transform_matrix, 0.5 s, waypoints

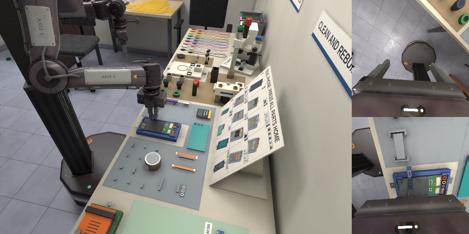R 323 -276 51, 0 0 -100, 85 -53 0, 12. L 268 148 163, 0 0 -100, 0 -100 0, 110. Base. Camera 200 -932 652, 24 70 -68, 95 -30 2
right matrix: 0.530 0.848 0.005 0.323 0.848 -0.529 -0.002 -0.276 0.001 0.005 -1.000 0.051; gripper: 0.012
left matrix: 1.000 0.000 -0.002 0.268 0.000 -1.000 0.000 0.148 -0.002 0.000 -1.000 0.163; gripper: 0.110
base: 0.000 0.000 0.000

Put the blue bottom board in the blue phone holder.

right matrix: 0.529 0.849 0.001 0.286 0.849 -0.529 -0.002 -0.301 -0.001 0.002 -1.000 0.043; gripper: 0.010
left matrix: 1.000 0.000 -0.001 0.269 0.000 -1.000 -0.001 0.148 -0.001 0.001 -1.000 0.163
